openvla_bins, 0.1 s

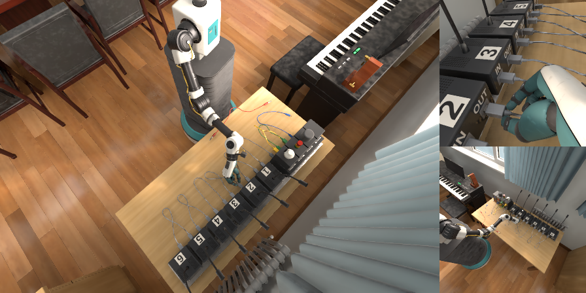R 96 197 1154, 49 72 49, -72 65 -24, 1, tips 15 36 124, 16 60 126, 6 44 74, -10 40 66, -22 39 60. Base. Camera 1199, 0 -35 -94

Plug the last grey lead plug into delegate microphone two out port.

128 128 128 128 128 128 0 128 129 128 128 129 128 128 128 128 128 128 128 128 128 128 128 128 128
